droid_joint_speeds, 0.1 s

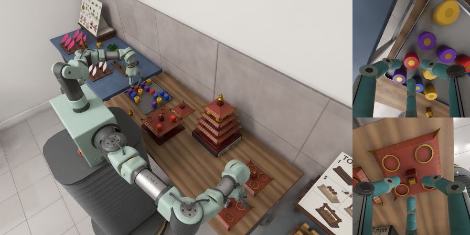R joints 90 88 -105 99 -119 90 30, 354 -559 87, 0 0 -100, -70 72 0, 46, tips 0 -31 146, 27 15 146, -26 15 146. L joints 80 65 -93 85 -122 94 -35, 485 469 73, 0 1 -100, 88 -47 -1, 42, tips 0 29 146, 25 -15 147, -25 -14 147. Torso joints 358. Base. Camera -65 -787 1118, 39 56 -73, 78 -63 -6

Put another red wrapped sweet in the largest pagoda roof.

[0.00, 0.00, 0.00, 0.00, 0.00, 0.00, 0.00, 0.68, 0.000, 0.000, 0.000, 0.000, 0.000, 0.000, 0.000, 0.000, 0.000, -0.23, -0.07, 0.03, -0.11, 0.03, -0.26, 0.07, 0.71, 0.000, 0.000, 0.000, 0.000, 0.000, 0.000, 0.000, 0.000, 0.000, 0.000, 0.000, 0.000, 0.00]
